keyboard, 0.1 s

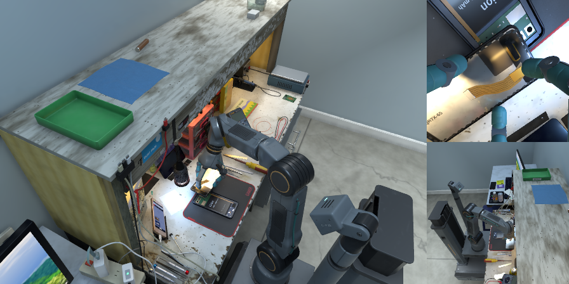R 4 893 718, -20 95 -25, -98 -20 5, 65, tips 0 -42 146, 30 18 145, -37 23 146. Camera 1689, 3 68 73, 100 -4 0

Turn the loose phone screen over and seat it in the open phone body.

> d5 r1 s13 q1 x15
